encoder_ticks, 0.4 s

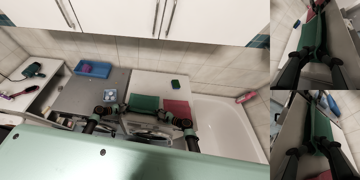R joints -15 8 87 75 -56 -53, 411 -111 888, 44 76 -49, 74 0 67, 0, tips 0 -8 146, 12 3 147, -12 4 148. L joints -15 8 87 75 -55 -53, 417 112 889, 45 -75 -48, -73 -1 -68, 0, tips 0 7 146, 12 -6 148, -12 -5 147. Torso joints 893. Base. Head 9 57. Camera 120 10 1640, 53 8 -84, 15 -99 0
1878,2138,3038,2897,1414,1442,0,0,-8,146,12,3,147,-12,4,148,1882,2136,3035,2899,1421,1443,0,0,7,146,12,-6,148,-12,-5,147,893,0,0,2048,2145,2700

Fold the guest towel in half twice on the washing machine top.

1952,2148,3098,2818,1320,1640,0,0,21,128,12,-18,134,-12,-21,133,1969,2157,3081,2826,1325,1642,0,0,-24,126,12,19,133,-12,18,134,893,0,0,2048,2144,2700
